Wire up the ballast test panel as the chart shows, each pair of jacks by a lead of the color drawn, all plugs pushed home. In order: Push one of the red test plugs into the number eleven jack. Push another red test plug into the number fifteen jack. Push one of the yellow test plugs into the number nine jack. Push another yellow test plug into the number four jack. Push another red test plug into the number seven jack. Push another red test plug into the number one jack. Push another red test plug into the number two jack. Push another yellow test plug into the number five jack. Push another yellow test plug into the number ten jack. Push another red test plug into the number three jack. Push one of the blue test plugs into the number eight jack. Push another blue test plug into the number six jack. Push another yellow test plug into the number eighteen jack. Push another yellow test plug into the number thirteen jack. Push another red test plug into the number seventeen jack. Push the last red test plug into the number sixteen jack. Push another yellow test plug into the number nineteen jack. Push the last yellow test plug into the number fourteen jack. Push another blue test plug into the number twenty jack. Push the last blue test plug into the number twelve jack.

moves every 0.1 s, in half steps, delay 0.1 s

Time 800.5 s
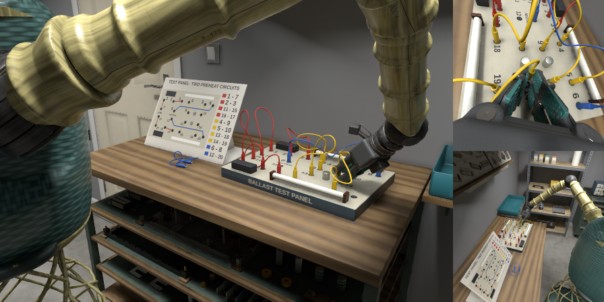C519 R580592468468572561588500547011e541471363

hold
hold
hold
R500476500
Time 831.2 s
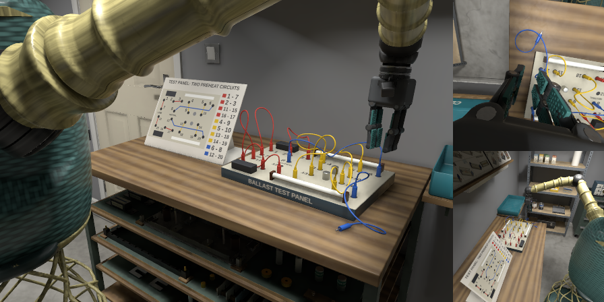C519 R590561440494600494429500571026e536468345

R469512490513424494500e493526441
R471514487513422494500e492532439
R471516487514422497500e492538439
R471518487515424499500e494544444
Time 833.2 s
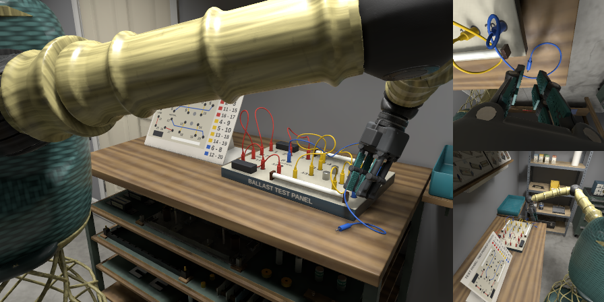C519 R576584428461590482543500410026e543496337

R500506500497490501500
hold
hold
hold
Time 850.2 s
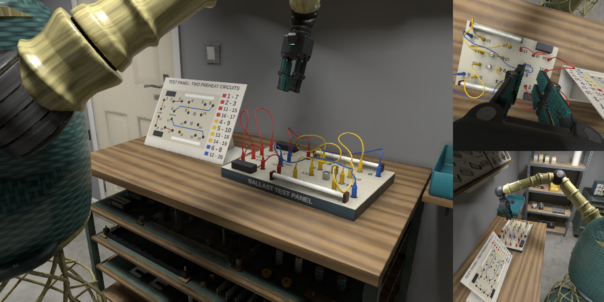C519 R545538513479595478427500568026e525453416

R427500457e490466453
R448500469e493478467
R466500483e496488481
R484500492
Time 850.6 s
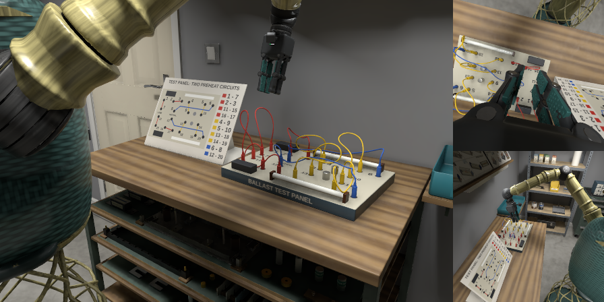C519 R531537505479595478427500568026e522445406

hold
hold
hold
hold
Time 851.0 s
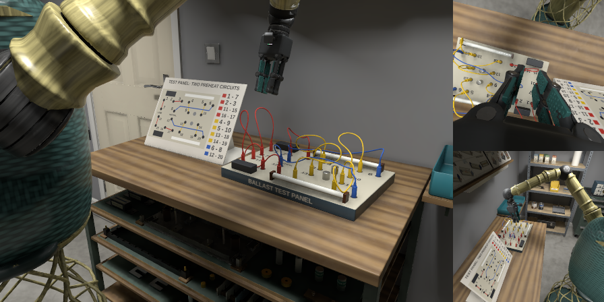C519 R530537504479595477427500568026e522444405

hold
hold
hold
hold
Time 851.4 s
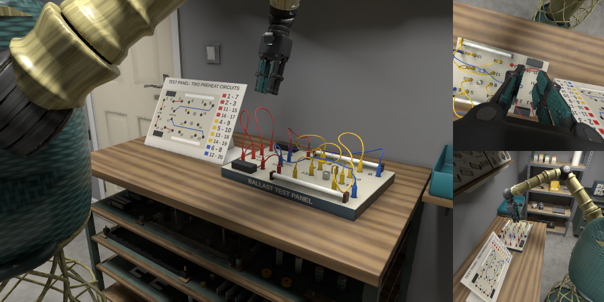C519 R530537504479595477427500568026e522444405

done
